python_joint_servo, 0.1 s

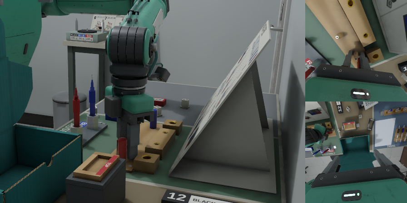R joints 151 70 -124 112 -63 106 -140, 442 -409 1140, 0 0 -100, 0 -100 0, 110. L joints 93 -9 -103 76 96 -78 132, 523 -191 841, 0 0 -100, 74 -67 0, 26. Torso joints 551. Camera 737 -879 1156, -22 93 -28, 97 25 4
right.servo_j([2.635, 1.215, -2.157, 1.949, -1.101, 1.846, -2.447])
right.gripper.move(0.110)
left.servo_j([1.623, -0.154, -1.793, 1.329, 1.677, -1.356, 2.304])
left.gripper.move(0.026)
torso.move(0.551)

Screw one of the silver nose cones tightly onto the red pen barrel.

left.servo_j([1.623, -0.154, -1.793, 1.329, 1.678, -1.358, 2.304])
left.gripper.move(0.002)
